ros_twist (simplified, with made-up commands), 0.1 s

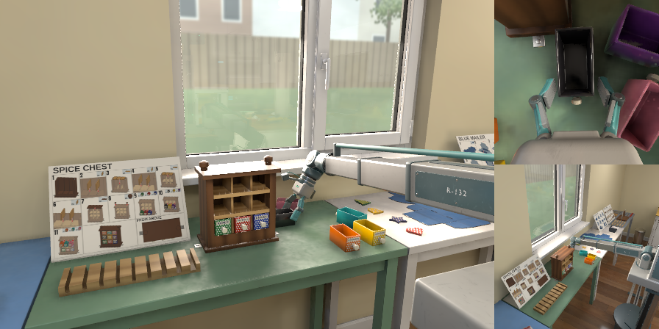R 859 105 834, 1 50 -87, 100 -1 0, 72. Base. Camera -250 652 1318, 92 -31 -23, -32 -95 0

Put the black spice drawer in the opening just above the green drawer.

twist: {linear: {x: 0.000, y: 0.000, z: 0.000}, angular: {x: 0.00, y: 0.00, z: 0.00}}
gripper: {position: 0.032}
cmd_vel: {linear: {x: 0.000, y: 0.000}, angular: {z: 0.00}}
